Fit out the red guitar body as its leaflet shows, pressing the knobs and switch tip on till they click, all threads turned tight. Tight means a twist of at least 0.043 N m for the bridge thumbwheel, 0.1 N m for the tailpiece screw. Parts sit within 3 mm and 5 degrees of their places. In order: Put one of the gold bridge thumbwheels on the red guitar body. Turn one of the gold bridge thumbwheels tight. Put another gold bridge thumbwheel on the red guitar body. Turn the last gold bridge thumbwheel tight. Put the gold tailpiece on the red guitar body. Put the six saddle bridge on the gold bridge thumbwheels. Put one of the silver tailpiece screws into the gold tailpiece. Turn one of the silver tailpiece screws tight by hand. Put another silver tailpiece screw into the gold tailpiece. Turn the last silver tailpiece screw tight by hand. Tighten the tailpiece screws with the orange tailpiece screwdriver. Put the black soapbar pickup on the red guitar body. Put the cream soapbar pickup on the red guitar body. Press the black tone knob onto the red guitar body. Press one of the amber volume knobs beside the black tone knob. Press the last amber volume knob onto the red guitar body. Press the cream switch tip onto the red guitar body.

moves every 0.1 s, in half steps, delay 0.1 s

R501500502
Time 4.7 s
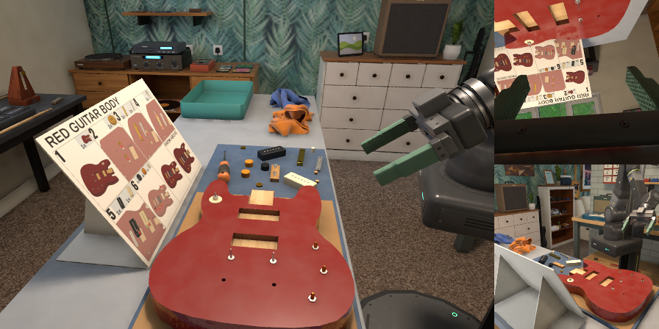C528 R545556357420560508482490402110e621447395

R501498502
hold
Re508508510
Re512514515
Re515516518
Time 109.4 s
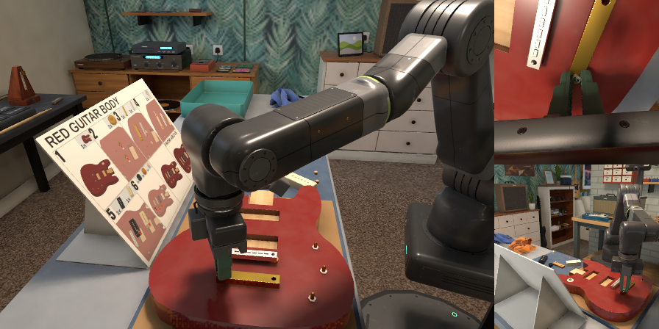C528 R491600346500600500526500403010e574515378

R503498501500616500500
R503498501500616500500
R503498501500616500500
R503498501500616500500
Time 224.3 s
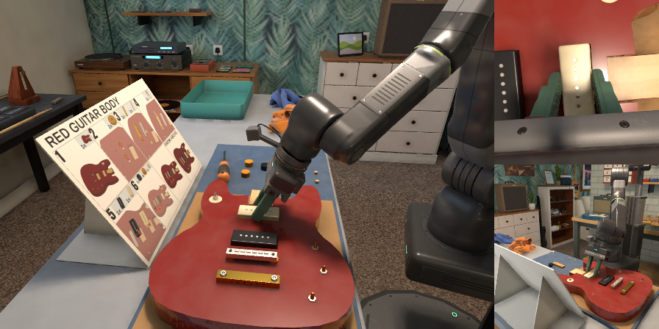C528 R505603390456590505512500599034e601493401

R503500501500500500509
hold
hold
hold
hold
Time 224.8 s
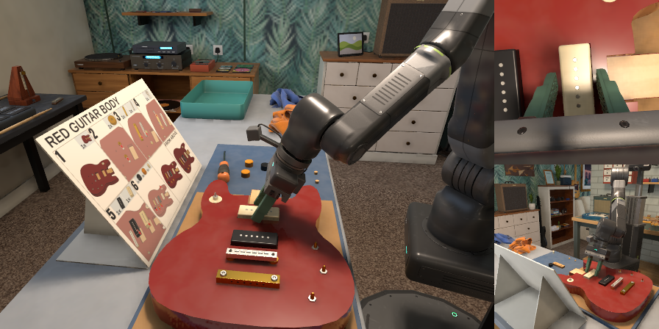C528 R505603390456590505512500599043e601493401

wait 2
R501484502
R502468506
R506450523500502500500
R511444549
R519454583499504503500
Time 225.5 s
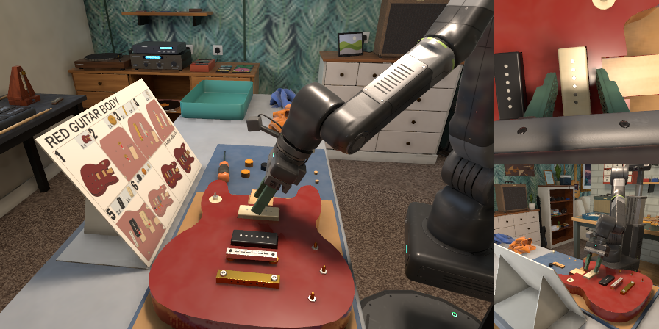C528 R505597392456590506512500599043e605491404

R524474608499506503500
R525488618501506502500
R525496618502506499497
R526498620502506499500
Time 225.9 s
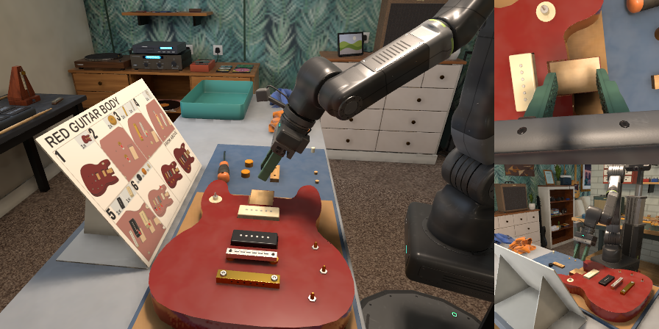C528 R510590414455589506515501599043e613488412

R526502620501504502500
R524506615501504502500
R520512610503506501500
R514528599503506501500
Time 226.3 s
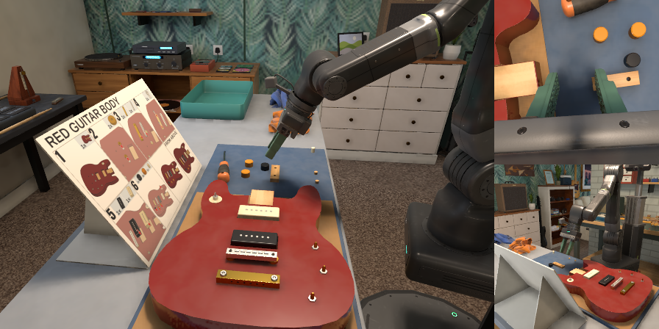C528 R515590439454589508518501598040e616487417

R509542586
R502552561500504500500
R496554537
R495542517
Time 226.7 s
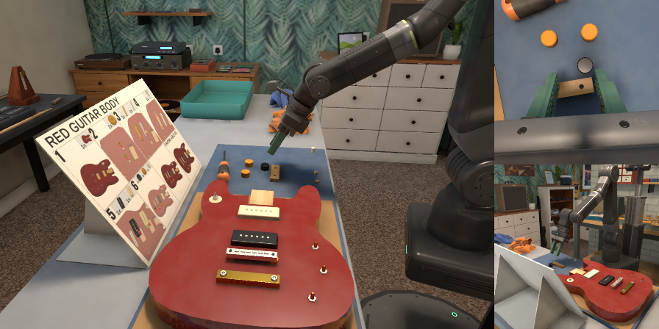C528 R516599457454588509522501598040e609489422

R498526505
R500510500
hold
hold
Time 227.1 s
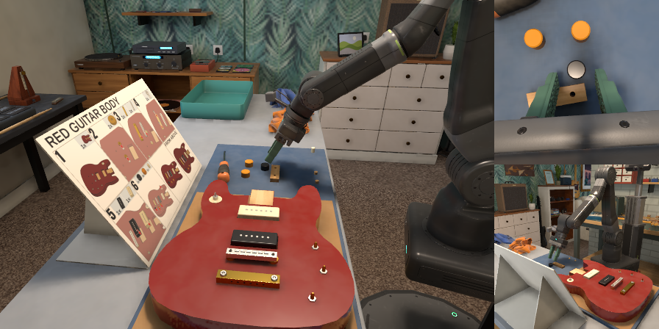C528 R515605460454588510522501598040e604491424

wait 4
R501500497
hold
hold
R500498500
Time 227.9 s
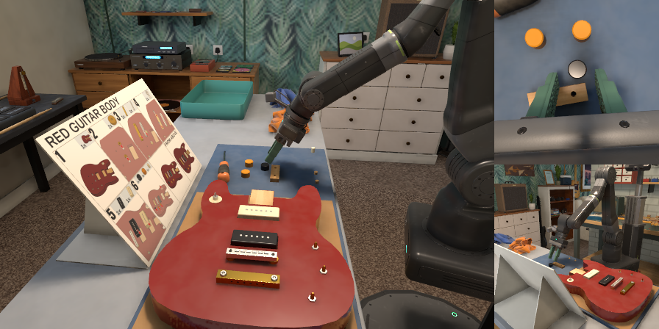C528 R515606459454588510522501598040e603491424

R498504501
R492514503
R489522504
R489526504
R490526501
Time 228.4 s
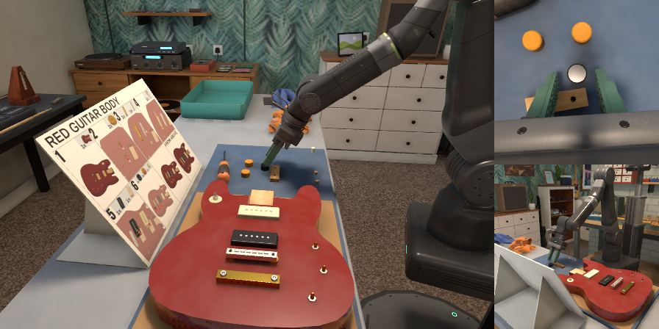C528 R514608460454588510522501597040e600492425

R492520501
R496512501
hold
hold
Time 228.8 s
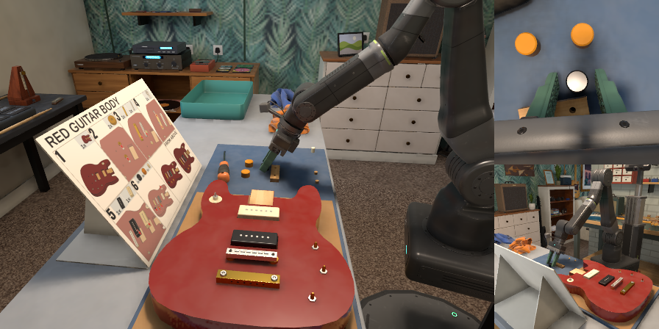C528 R512613460454588510522501598040e595494426

R502498499502500499460
hold
hold
hold
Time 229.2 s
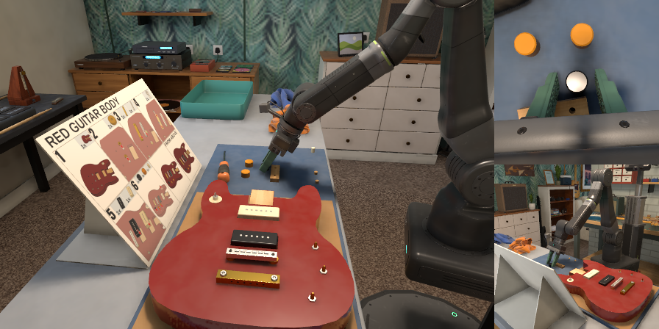C528 R512613460455588511522500597040e595494426

hold
hold
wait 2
R500484500
R501466497
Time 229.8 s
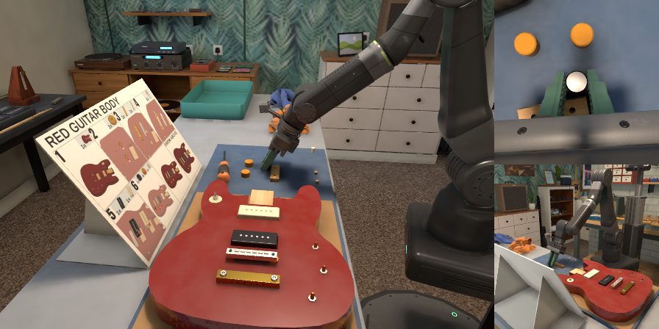C528 R512613460455589511522500597023e595494426

R504438492501498502500
R503418480501496502500
R507414449498488501500
R509426416499482498500
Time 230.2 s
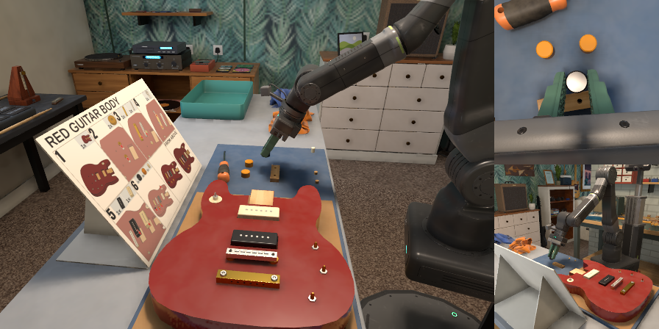C528 R512599457454588510520500598023e604491423

R511452394500476500500
R511476382500474500500
R512490377498472501500
R513498376497472499500
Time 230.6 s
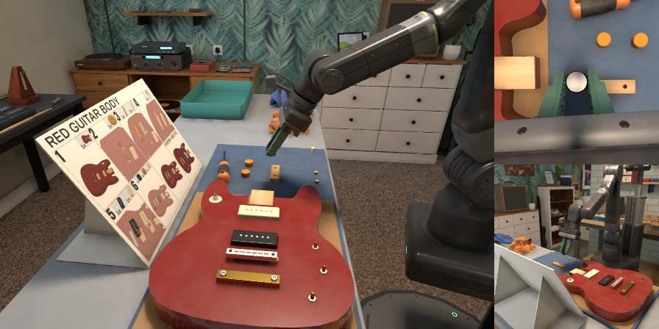C528 R514589433453588502502499600023e617487417

R513502376497472499500
R513502375498472501500
R513502375498472501500
R513500375500472500500
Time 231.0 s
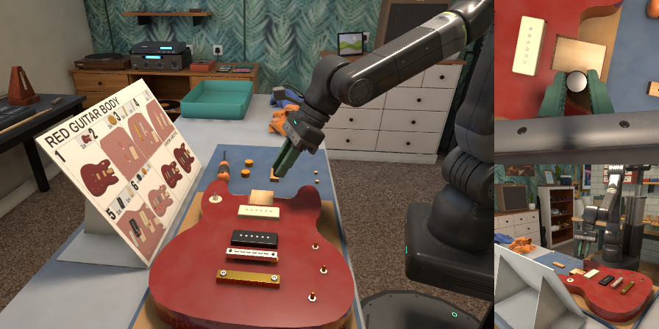C528 R517589406454588492481499598023e621487414

R513500375500472500500
R513502375497470499500
R512502377497470499500
R512502377497472499500
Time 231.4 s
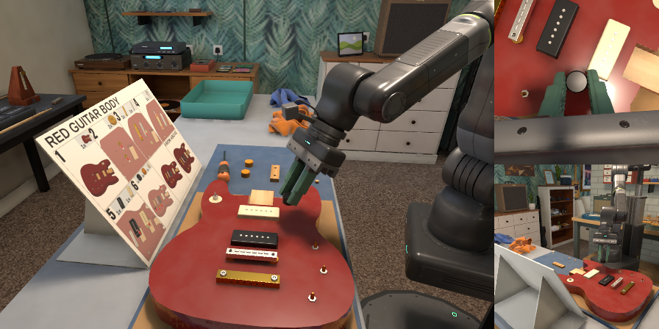C528 R520589379457588482461499592023e621487410

R514500378498472501500
R513502381498474501500
R511506388498476501500
R509514399500476500500
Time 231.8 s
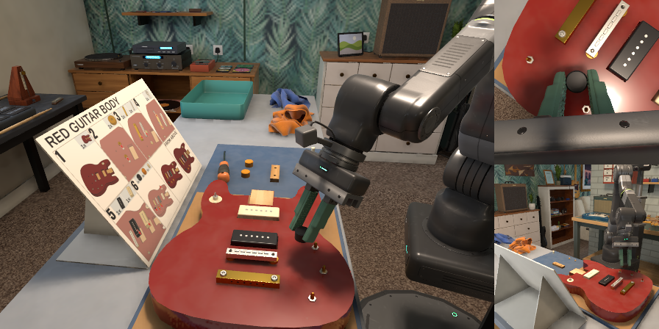C528 R523589353461588474444499583023e617488403

R507522419500480500500
R506528439497486499500
R504526464497492499500
R504520486
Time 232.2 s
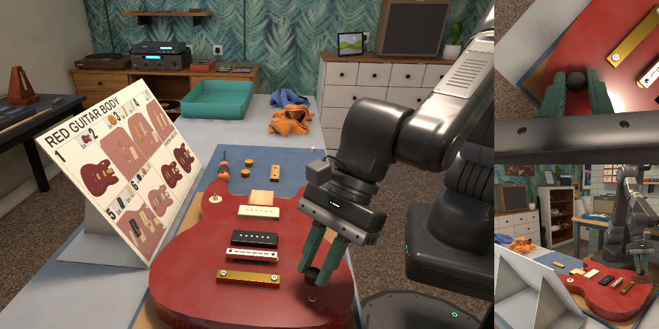C528 R524595336465588469434500575023e611491394

R501510497
hold
hold
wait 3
R501500504
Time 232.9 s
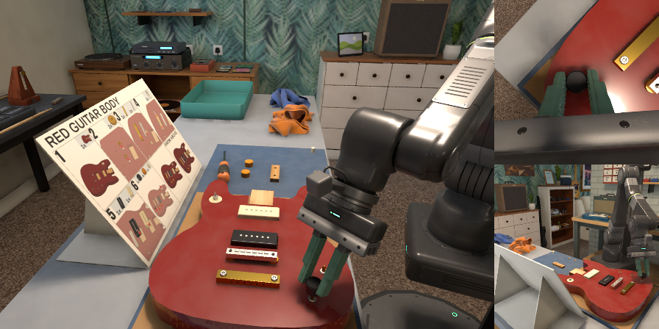C528 R524597335465588469433500574023e610492392

hold
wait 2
R501500502
R501502502
R501506502
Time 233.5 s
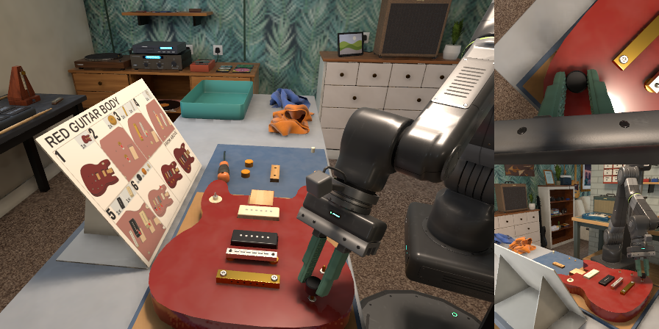C528 R524597335465588469433500574023e610492392

R501508502
R501510502
R501510502
R501508502
